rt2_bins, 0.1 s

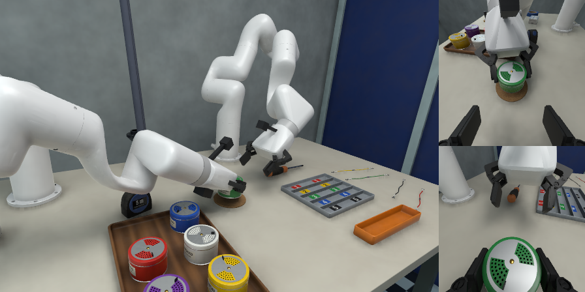R 351 126 57, -23 83 -50, 96 27 0, 68. L 341 227 86, 7 -82 -56, -100 -9 1, 89. Camera 874 -286 381, -78 55 -31, 57 82 4

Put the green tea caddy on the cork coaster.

0 128 129 125 128 128 131 85 128 128 128 128 128 128 0
